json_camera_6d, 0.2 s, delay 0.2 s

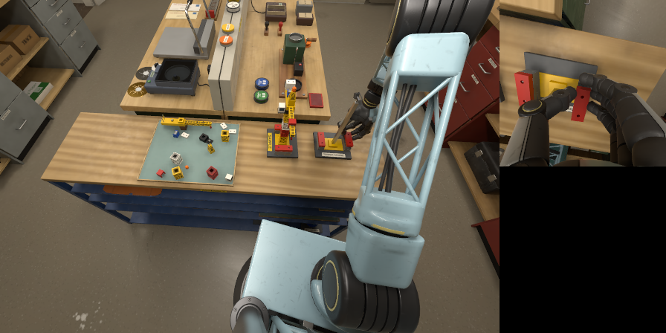R 468 -164 1007, -5 49 87, 100 -3 8, 23, tips 0 -23 175, 30 2 175, 0 23 178, -30 19 178. Base. Camera 1701, 0 -49 -87
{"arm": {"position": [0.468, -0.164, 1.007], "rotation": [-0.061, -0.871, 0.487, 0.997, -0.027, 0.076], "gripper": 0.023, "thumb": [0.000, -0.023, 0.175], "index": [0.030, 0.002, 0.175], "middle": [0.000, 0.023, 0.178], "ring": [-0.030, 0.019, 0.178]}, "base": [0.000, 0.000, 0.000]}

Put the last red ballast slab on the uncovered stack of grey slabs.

{"arm": {"position": [0.469, -0.158, 1.018], "rotation": [-0.060, -0.871, 0.488, 0.997, -0.026, 0.077], "gripper": 0.008, "thumb": [0.000, -0.010, 0.170], "index": [0.030, 0.002, 0.175], "middle": [0.000, 0.012, 0.175], "ring": [-0.030, 0.010, 0.175]}, "base": [0.000, 0.000, 0.000]}
